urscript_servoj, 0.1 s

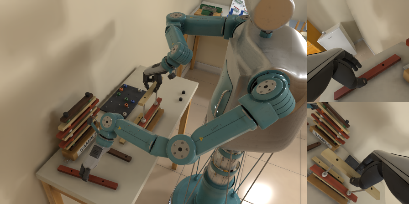R joints 86 16 -90 118 49 -109 114, 411 -39 220, 0 -1 -100, 95 -32 0, 9, tips 15 30 124, 16 61 126, 7 45 63. L joints 52 20 -51 61 7 -88 113, 606 298 52, 23 -5 -97, -20 -98 0, 34, tips 15 -23 124, 21 -71 126, 4 -71 125. Torso joints 418. Camera 353 841 892, 4 -76 -65, -99 -10 6
servoj([1.4970, 0.2849, -1.5664, 2.0615, 0.8634, -1.9070, 1.9844]) # right
rq_move(232) # right
set_thumb([0.015, 0.030, 0.124]) # right
set_index([0.016, 0.061, 0.126]) # right
set_middle([0.007, 0.045, 0.063]) # right
servoj([0.9036, 0.3423, -0.8895, 1.0600, 0.1212, -1.5278, 1.9721]) # left
rq_move(166) # left
set_thumb([0.015, -0.023, 0.124]) # left
set_index([0.021, -0.071, 0.126]) # left
set_middle([0.004, -0.071, 0.125]) # left
set_torso([0.418])

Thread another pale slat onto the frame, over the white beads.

servoj([1.4946, 0.2852, -1.5679, 2.0607, 0.8598, -1.9052, 1.9831]) # right
rq_move(255) # right
set_thumb([0.016, 0.045, 0.120]) # right
set_index([0.018, 0.046, 0.121]) # right
set_middle([0.006, 0.045, 0.063]) # right
set_thumb([0.016, -0.023, 0.124]) # left
